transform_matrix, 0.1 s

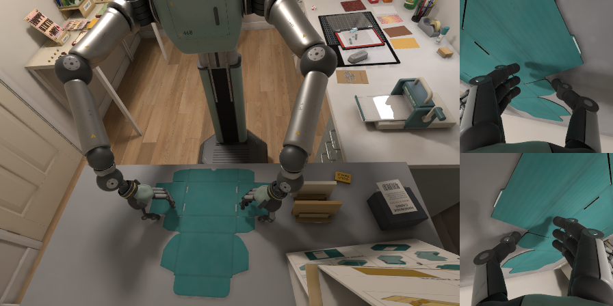R 679 -166 848, 9 46 -89, -68 67 28, 54, tips 0 -36 145, 23 36 146, 0 36 146, -23 36 146. L 680 178 848, 8 -46 -88, 67 68 -30, 53, tips 0 35 144, 23 -35 147, 0 -35 147, -23 -35 147. Base. Camera 981 195 1666, -56 -12 -82, -5 99 -11
right matrix: -0.725 -0.683 0.088 0.679 -0.580 0.674 0.457 -0.166 -0.371 0.280 -0.885 0.848; gripper: 0.054; thumb: 0.000 -0.036 0.145; index: 0.023 0.036 0.146; middle: 0.000 0.036 0.146; ring: -0.023 0.036 0.146
left matrix: -0.737 0.672 0.075 0.680 0.572 0.679 -0.460 0.178 -0.361 -0.296 -0.885 0.848; gripper: 0.053; thumb: 0.000 0.035 0.144; index: 0.023 -0.035 0.147; middle: 0.000 -0.035 0.147; ring: -0.023 -0.035 0.147
base: 0.000 0.000 0.000

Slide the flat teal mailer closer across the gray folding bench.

right matrix: -0.728 -0.681 0.077 0.674 -0.580 0.672 0.460 -0.165 -0.365 0.291 -0.884 0.845; gripper: 0.056; thumb: 0.000 -0.038 0.145; index: 0.023 0.036 0.147; middle: 0.000 0.036 0.147; ring: -0.023 0.036 0.147
left matrix: -0.741 0.669 0.063 0.675 0.571 0.676 -0.466 0.178 -0.354 -0.309 -0.883 0.844; gripper: 0.057; thumb: 0.000 0.039 0.146; index: 0.023 -0.036 0.147; middle: 0.000 -0.036 0.147; ring: -0.023 -0.036 0.147
